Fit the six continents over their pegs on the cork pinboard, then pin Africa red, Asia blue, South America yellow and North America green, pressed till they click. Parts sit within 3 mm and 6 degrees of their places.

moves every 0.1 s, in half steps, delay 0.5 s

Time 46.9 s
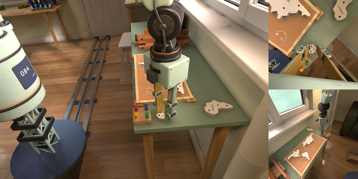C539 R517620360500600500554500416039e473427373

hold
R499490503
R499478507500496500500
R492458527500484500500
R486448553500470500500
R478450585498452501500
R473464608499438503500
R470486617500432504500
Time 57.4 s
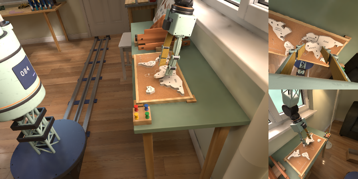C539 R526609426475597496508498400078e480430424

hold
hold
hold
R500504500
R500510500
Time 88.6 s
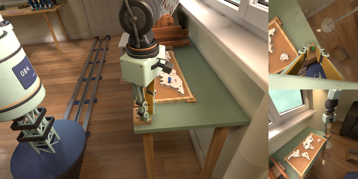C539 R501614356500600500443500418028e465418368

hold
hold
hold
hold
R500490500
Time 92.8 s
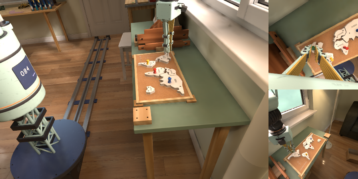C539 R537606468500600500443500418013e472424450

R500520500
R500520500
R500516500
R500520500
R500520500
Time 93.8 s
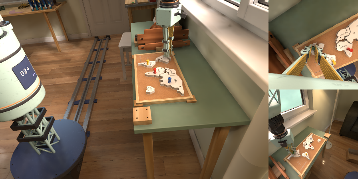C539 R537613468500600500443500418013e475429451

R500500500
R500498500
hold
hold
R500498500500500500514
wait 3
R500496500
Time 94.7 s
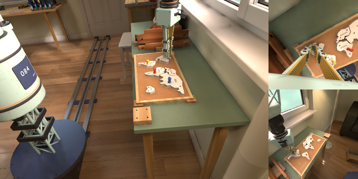C539 R537613468500600500443500418013e475429451

R500486500
R500468500
R500446500
R500430500500500500540
R500424500500500500540
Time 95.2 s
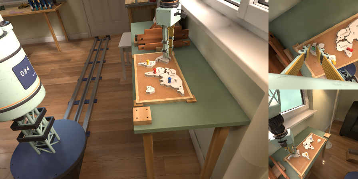C539 R537612468500600500443500418028e475429451

R503426501498500501540
R500426500499500503540
R501430502499500503540
R500442500501500502540
R501464502501500502540
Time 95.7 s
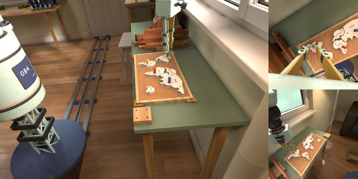C539 R537598468501600500443501418042e469418449

R500486500499500503540
R502500499498500501500
hold
hold
hold
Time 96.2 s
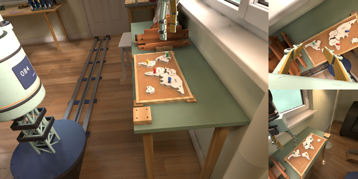C539 R537583468501600500443501418114e462409447

hold
hold
hold
hold
hold
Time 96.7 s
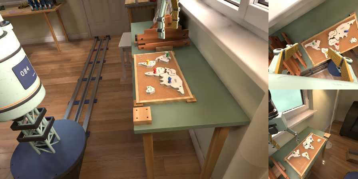C539 R537583468500600500443500418139e462409448

hold
hold
hold
hold
hold
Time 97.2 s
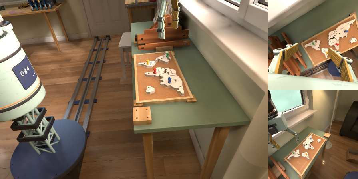C539 R537583468500600500443500418139e462409448

done
